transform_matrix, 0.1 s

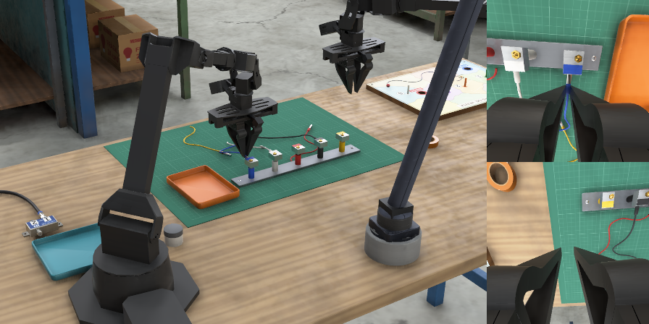R 462 -178 121, 0 0 -100, -13 99 0, 15. L 391 126 50, 0 1 -100, -14 99 1, 4. Camera -1040 736 818, 82 -35 -45, -39 -92 -1
right matrix: -0.991 -0.132 -0.003 0.462 -0.132 0.991 0.000 -0.178 0.003 0.001 -1.000 0.121; gripper: 0.015
left matrix: -0.990 -0.138 0.000 0.391 -0.138 0.990 0.005 0.126 -0.001 0.005 -1.000 0.050; gripper: 0.004

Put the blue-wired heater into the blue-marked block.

right matrix: -0.991 -0.131 -0.002 0.462 -0.131 0.991 0.001 -0.177 0.002 0.002 -1.000 0.121
left matrix: -0.991 -0.136 0.000 0.386 -0.136 0.991 0.006 0.125 -0.001 0.006 -1.000 0.050; gripper: 0.000
